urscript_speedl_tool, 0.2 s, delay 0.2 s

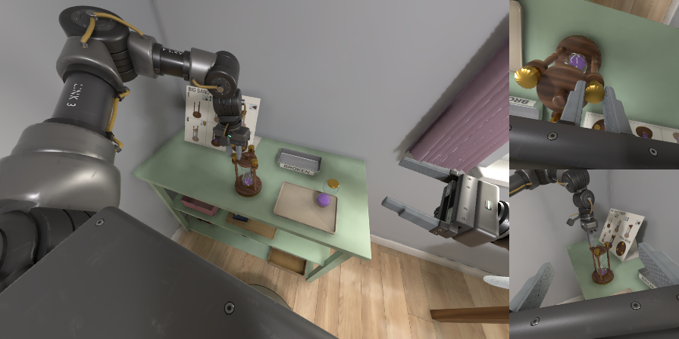R 286 266 202, -76 7 65, 64 -8 76, 110. L -75 443 461, 0 100 0, -94 0 34, 24. Camera 1451, 0 75 66, 100 0 0

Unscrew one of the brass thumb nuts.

speedl(in_tool([0.000, 0.000, 0.000, 0.00, 0.00, 0.00]), a=5) # right
rq_move(0) # right
speedl(in_tool([-0.001, -0.001, 0.000, 0.00, 0.00, -0.02]), a=5) # left
rq_move(255) # left
